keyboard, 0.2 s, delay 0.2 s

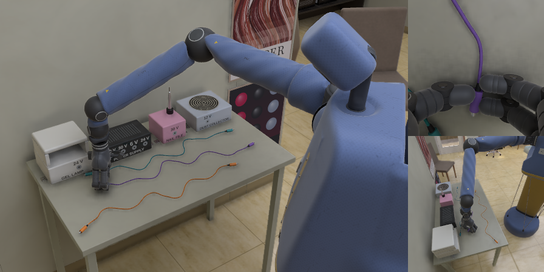R -368 1257 1497, -1 100 -1, -6 -1 -100, 4, tips 0 -13 155, 15 13 157, -15 14 158. Base. Camera 1257, 1 56 83, 100 -2 0

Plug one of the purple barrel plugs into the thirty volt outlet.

> d16 r26 w10 e7 x4 thumb 0 1 0
